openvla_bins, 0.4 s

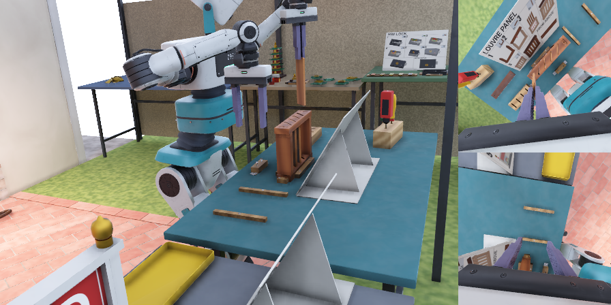R 64 -87 1267, 8 95 32, -89 -8 44, 66. L 260 -356 1583, 8 95 31, -91 20 -35, 6. Base. Camera 577, -8 -95 -31

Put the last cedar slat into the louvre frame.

128 128 128 128 128 128 131 121 150 108 129 142 133 0 128 128 128
